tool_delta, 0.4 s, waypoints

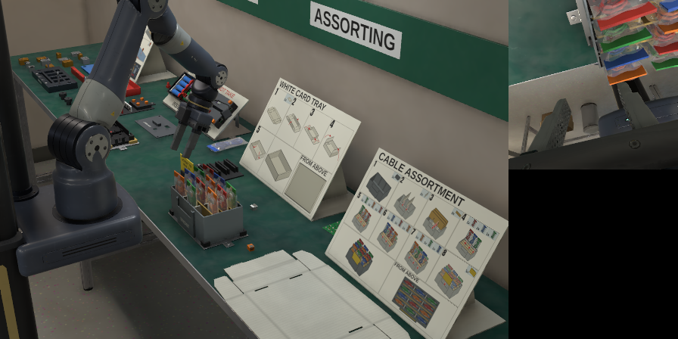R -204 819 1801, -39 88 -28, 55 -2 -83, 58. Base. Camera 1000, 0 44 90, 100 0 0

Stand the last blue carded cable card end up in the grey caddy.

R573367483500557501500 B500500500
